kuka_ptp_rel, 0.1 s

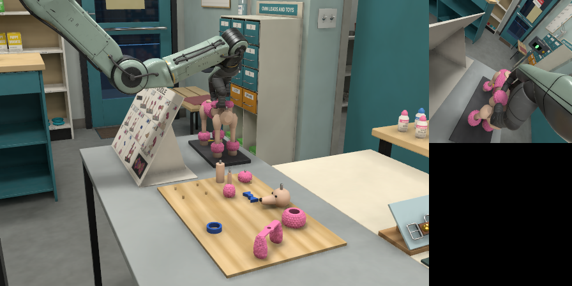R joints -7 35 74 37 -99 -70, 662 199 965, 0 0 -100, 6 100 0, 19, tips 23 30 129, 23 82 130, 8 54 78, -13 51 70. Torso joints 718. Camera 206 -1209 1327, 29 90 -32, 95 -30 0

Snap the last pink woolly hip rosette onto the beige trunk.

GRIP(3.9)
SET_index({index_x -0.2, index_y -1.7, index_z -0.7})
